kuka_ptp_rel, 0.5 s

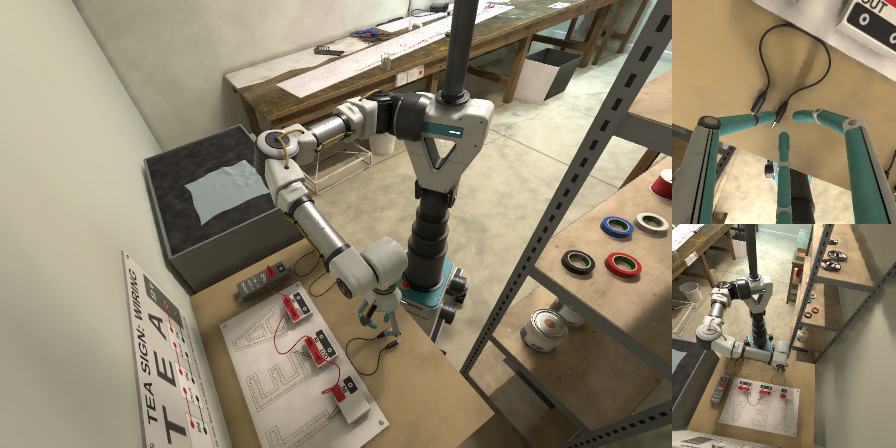R joints 104 19 -111 88 -80 73 9, 520 26 43, 0 0 -100, -55 -84 0, 26, tips 0 -20 200, 17 10 200, -17 10 200. Torso joints 314. Base. Camera 860 178 835, -56 -42 -72, -50 86 -11

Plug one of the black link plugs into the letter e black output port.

PTP_REL {A1 -0.35, A2 -0.17, A3 -0.13, A4 -0.21, A5 -0.25, A6 -0.26, A7 0.03}
GRIP(26.2)
